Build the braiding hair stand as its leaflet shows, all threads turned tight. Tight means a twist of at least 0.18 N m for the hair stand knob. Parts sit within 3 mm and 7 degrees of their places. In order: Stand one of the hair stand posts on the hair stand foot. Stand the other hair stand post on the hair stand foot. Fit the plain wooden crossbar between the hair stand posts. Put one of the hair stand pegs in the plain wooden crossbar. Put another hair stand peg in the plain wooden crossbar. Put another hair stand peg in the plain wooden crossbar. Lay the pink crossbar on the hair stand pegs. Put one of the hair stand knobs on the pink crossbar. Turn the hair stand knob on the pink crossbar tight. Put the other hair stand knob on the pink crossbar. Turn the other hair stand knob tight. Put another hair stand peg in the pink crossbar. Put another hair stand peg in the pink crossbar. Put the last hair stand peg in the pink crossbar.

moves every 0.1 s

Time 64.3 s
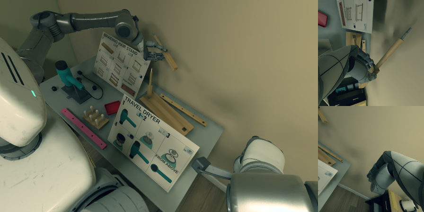C551 R562593285522597511562477575000t523548587i519551634m506547580r490543571e555583183 L520620434599513502513402486016t516468634i526436635m507435635r489453560e390597426

L517500483514513498500t499475492
L518501482514513497500t499475491i498512496m499511495
L517501482514513497500t499475491
L516502482514513498500t499475491
L516503481514513497500t499476492
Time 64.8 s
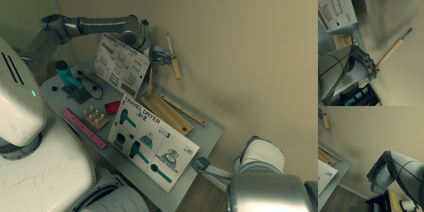C551 R562593285522597511562477575000t523548587i519551634m506547580r490543571e555583183 L530621424598512482504409459016t516468634i526435636m507435635r489453560e398600427

L516504481514513497500t499476492
L515505480515513497500t499476492
L515505480515512497500t499476492
L514506479514512497500t499476492
L514508479514512497500t499476492
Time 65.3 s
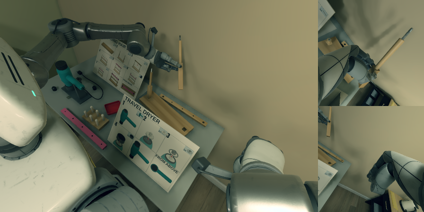C551 R562593285522597511562477575000t523548587i519551634m506547580r490543571e555583183 L539624414592515463488423437016t516468634i526436636m507435635r489453560e405603427

L513509479515512496500t499476492
L513510479515512496500t499475491
L513511478515512497500t499475491
L513512478515512496500t499476492
L512514478515511496500t499476492
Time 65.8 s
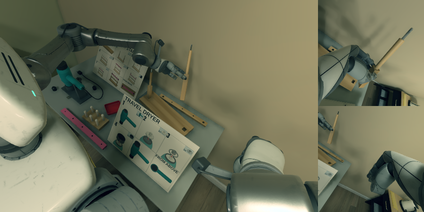C551 R562593285522597511562477575000t523548587i519551634m506547580r490543571e555583183 L547630402583523449468443424016t516468634i526436636m507435635r489453560e413607426

L511517478515511496500t499476491
L511518477515511496500t499475491
L510522477515511495500t499475491e516509495
L510525477515511495500t499476492e517511494
L509529477515511495500t499476491
